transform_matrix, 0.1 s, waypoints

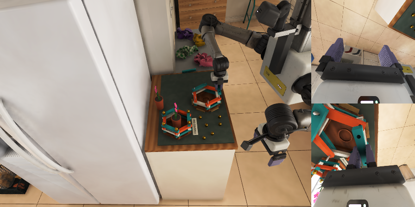R 375 -101 141, 0 0 -100, -98 20 0, 17. L 429 475 347, 0 0 -100, 0 -100 0, 94. Base. Camera 778 808 1036, 1 -70 -71, -98 15 -15
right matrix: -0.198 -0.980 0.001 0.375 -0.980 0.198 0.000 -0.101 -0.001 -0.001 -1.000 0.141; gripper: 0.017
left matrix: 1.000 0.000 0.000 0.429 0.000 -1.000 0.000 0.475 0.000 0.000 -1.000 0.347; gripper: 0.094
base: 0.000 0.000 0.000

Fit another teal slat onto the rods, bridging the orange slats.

right matrix: -0.199 -0.980 -0.004 0.375 -0.980 0.199 -0.001 -0.101 0.002 0.004 -1.000 0.138; gripper: 0.011
